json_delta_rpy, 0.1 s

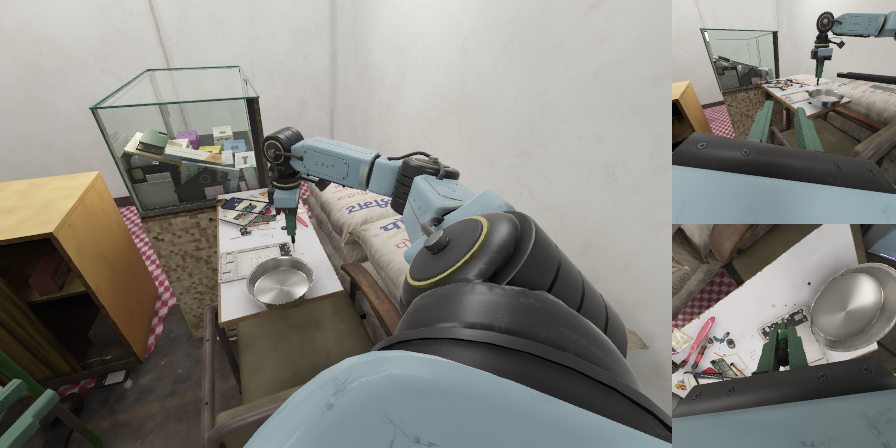R 415 -561 817, 0 1 -100, -45 89 0, 12. L 458 -69 873, 27 -96 0, -93 -26 -26, 30. Camera 60 -79 1236, 36 -74 -57, -90 -44 0

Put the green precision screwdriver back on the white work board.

{"right": {"position": {"x": 0.0, "y": 0.0, "z": 6.5}, "grip": 0.00}}
